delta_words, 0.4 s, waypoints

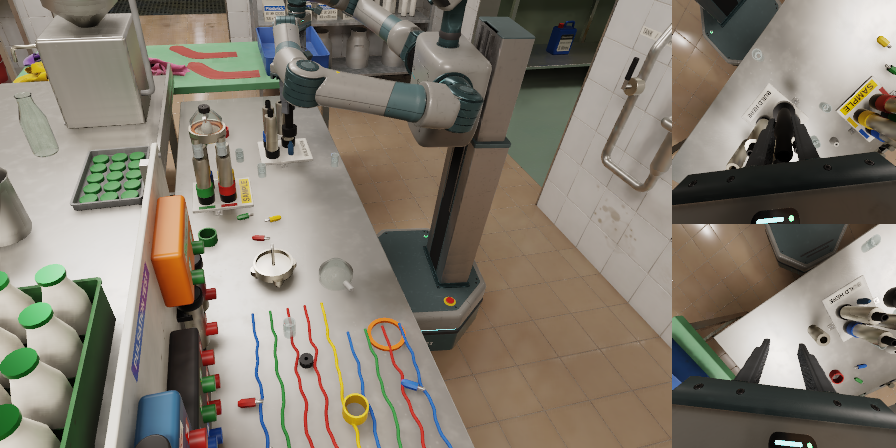R -126 631 1752, 0 100 0, -46 0 -89, 52. L -137 679 1438, 0 100 0, -46 0 -89, 29. Base. Camera 888, 2 64 77, 100 -4 0

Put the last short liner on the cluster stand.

R right 0 L down 29 away 29 cw 1 close 6 B500500500
